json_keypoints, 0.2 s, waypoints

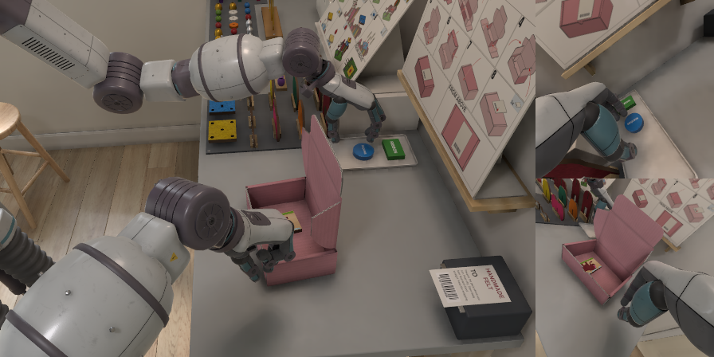R 563 -171 112, 0 0 -100, 89 46 0, 0, tips 21 45 154, 24 72 155, 8 54 93. L 810 255 56, 6 0 -100, -100 4 -7, 63, tips 21 -16 153, 30 -99 155, 5 -99 154. Base. Camera 554 -675 775, 3 74 -67, 100 -7 -2
{"right": {"points": [563.3, -171.1, 231.6, 554.0, -175.6, 111.7, 571.7, -166.3, 111.6], "thumb": [21.2, 44.8, 153.5], "index": [24.1, 71.6, 155.3], "middle": [8.3, 54.2, 92.5]}, "left": {"points": [801.8, 255.5, 175.9, 768.4, 256.8, 53.4, 850.7, 253.1, 58.8], "thumb": [21.4, -16.3, 153.4], "index": [29.9, -99.2, 154.6], "middle": [5.4, -99.3, 154.3]}, "base": [0.0, 0.0, 0.000]}

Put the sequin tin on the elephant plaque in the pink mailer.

{"right": {"points": [563.2, -171.3, 231.4, 553.7, -175.9, 111.4, 571.9, -166.3, 111.3], "thumb": [21.4, 44.4, 153.5], "index": [24.0, 71.5, 155.3], "middle": [8.3, 54.3, 92.6]}, "left": {"points": [803.6, 255.0, 175.3, 770.7, 256.5, 52.7, 853.2, 252.7, 58.5], "thumb": [21.5, -15.9, 153.4], "index": [29.4, -99.2, 154.6], "middle": [5.4, -100.0, 154.2]}, "base": [0.0, -0.1, 0.000]}
